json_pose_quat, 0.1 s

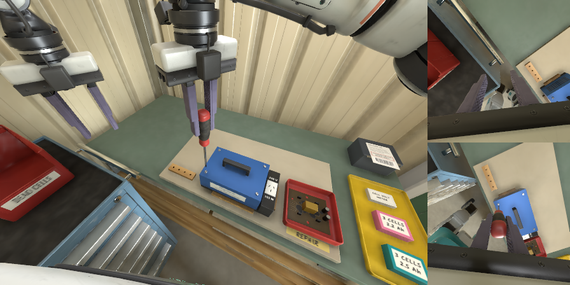R 407 73 287, 0 0 -100, 66 -75 0, 29. L 400 350 256, 0 0 -100, 68 -74 0, 53. Base. Head 8 45. Camera 151 11 497, 70 10 -71, 14 -99 0
{"right": {"position": [0.407, 0.073, 0.287], "rotation": [0.002, 0.935, 0.355, 0.001], "gripper": 0.029}, "left": {"position": [0.400, 0.350, 0.256], "rotation": [0.001, 0.932, 0.362, 0.001], "gripper": 0.053}, "base": [0.000, 0.000, 0.000], "head": [0.138, 0.787]}

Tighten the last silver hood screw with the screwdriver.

{"right": {"rotation": [0.001, 0.934, 0.357, 0.002], "gripper": 0.000}, "left": {"position": [0.400, 0.349, 0.256]}}
